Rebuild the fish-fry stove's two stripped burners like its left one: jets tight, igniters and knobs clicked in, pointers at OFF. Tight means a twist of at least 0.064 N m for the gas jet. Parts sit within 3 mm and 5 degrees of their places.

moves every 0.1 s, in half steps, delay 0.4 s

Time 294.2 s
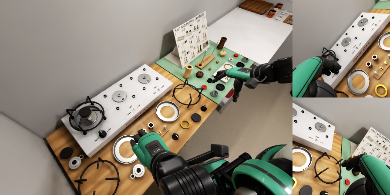C555 R587622346499600499454500589096t515488623i521606624m504606625r487607622l472604602e676592356 L509616276500600500547500412096t515512623i521394624m504394625r487393622l472396602e534637210

hold
R501496498 L501496498
R501488498e500492500 L501488498e495494504
R502476496e499484497 L501476498e495486504
R502466496502500501500e501472494 L504466497502500501500e498472499
R502462496e504466493 L502464496e499466497
R501452498e506458489 L502454496e499456497
R501448498e504458488 L501448498e498452504
R500452500e503460490 L502450501e499452502
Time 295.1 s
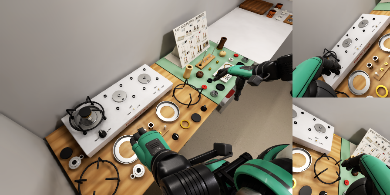C555 R587618346499600500454500589096t515488623i521606624m504606625r487607622l472604602e676589356 L509612276500600500547500412096t515512623i521394624m504394625r487393622l472396602e533634211

R499454502e505458491 L502454501e502452496
R500456500e506456489 L500454500e504452493
R501456498e506458489 L500456500e504452493
R500460500e505462491 L500462500e504458493
R499464502e504464493 L500464500e504460493
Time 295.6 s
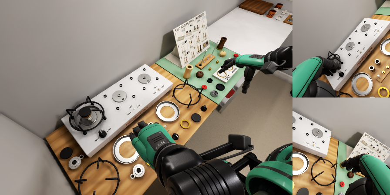C555 R587604346499600500454500589096t515488623i521606624m504606625r487607622l472604602e676577352 L510598275500600501547501412096t515512623i521394624m504394625r487393622l472396602e533621211

R499464502e505462494 L499462502e504460493
R500460500e505460494 L499460502e503456495
R500456500e505458491 L502456501e504452493
R500460500e504460493 L502458501e504456493
R502460501e504460493 L500460500e503456495
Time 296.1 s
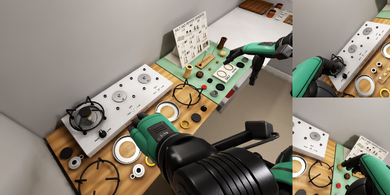C555 R587593346499600500454500589096t515488623i521606624m504606625r487607622l472604602e677566350 L509587275500600501547501412096t515512623i521394624m504394625r487393622l472396602e534608210

R501458503e504460493 L500456500e502456496
R499460502e503462495 L499462502e502458496
R500462500e503462495 L500462500e503458495
R500460500e503462495 L500462500e503458495
R500462500e502464496 L500462500e502458496
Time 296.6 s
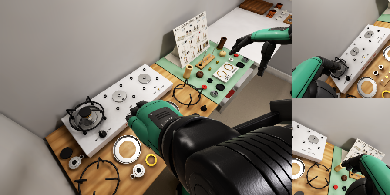C555 R587583346499600500454500589096t515488623i521606624m504606625r487607622l472604602e678557348 L509577275500600501546501411096t515512623i521394624m504394625r487393622l472396602e535598208

R500460500e502462496 L500458500e501456498
R499460502e502460496 L499460502e501456498
R499462502e502460496 L499460502e502456496
R499462502e501462498 L500460500e501456498
R500462500e501462498 L500464500e501460498
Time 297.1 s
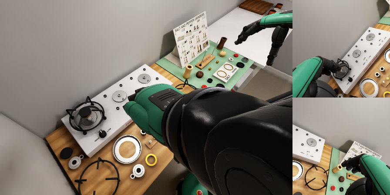C555 R587571346499600500454500589096t515488623i521606624m504606625r487607622l472604602e678545346 L509565275500600501547501411096t515512623i521394624m504394625r487393622l472396602e535584207

R500468500e502464501 L500468500e501464498
R500478500498500499500e503470504 L502478501498500499500e501472498
R500486500 L500486500
L499494502
L499500502
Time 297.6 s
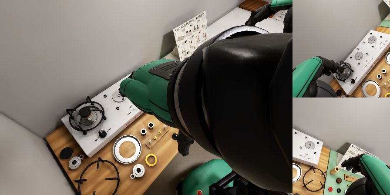C555 R587561346499600500454500589096t515488623i521606624m504606625r487607622l472604602e678534346 L509555276500600500546501411096t515512623i521394624m504394625r487393622l472396602e536573206

hold
hold
hold
L501498498
L498512504497504501500
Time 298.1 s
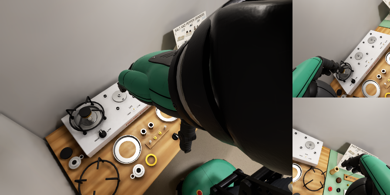C555 R587560346500600499454501589096t515488623i521606624m504606625r487607622l472604602e678532346 L509554276500600500546500411096t515512623i521394624m504394625r487393622l472396602e536571206

L492546512493514501500
R499498502 L489590521487528500500
L492634529485544499500e504564500
L505668539484558496500e509584505
L526692545487570495500e517594506
L553700550494576495500e527598505
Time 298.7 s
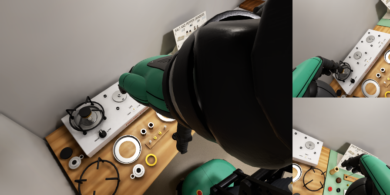C555 R587559346500600499454500589096t515488623i521606624m504606625r487607622l472604602e678532346 L508561277499600496540496408096t515512623i521394624m504394625r487393622l472396602e536576206

L582694551502578492500e534598504
L601674548509576491500e539592507
L609644543516568490500e542580506
L601608536518554491500e537562506
L577572526515538492500e529544504
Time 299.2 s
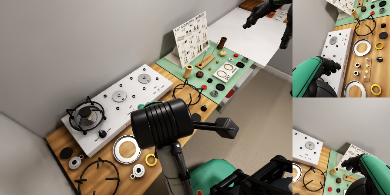C555 R586559346500600499454500589096t515488623i521606624m504606625r487607622l472604602e678532346 L515610289497599486480485403096t515512623i521394624m504394625r487393622l472396602e541600207

L545536514509520496500e517526502
L516510504505506498500
L503502499
L500498500
hold
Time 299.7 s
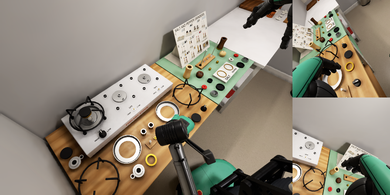C555 R587559346500600499454500589096t515488623i521606624m504606625r487607622l472604602e678532346 L540641299500600499434499425096t515512623i521394624m504394625r487393622l472396602e549614209

hold
B504502503
B510505508
B516508513
B522511517
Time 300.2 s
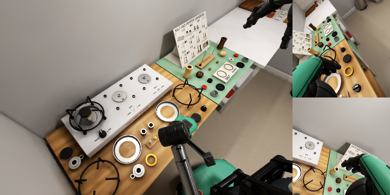C555 R587559346500600499454500589096t515488623i521606624m504606625r487607622l472604602e678532346 L541641299500600500433500426096t515512623i521394624m504394625r487393622l472396602e550615209

B527513521
B531516525
B535518528
B539520531
R498500499 B540520532
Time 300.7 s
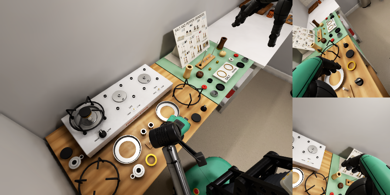C555 R573559349499600499449500586096t515488623i521606624m504606625r487607622l472604602e665532353 L530641300500600500437500422096t515512623i521394624m504394625r487393622l472396602e544615210

B541521533
B541521533
B539520531
B536519529
B533517527
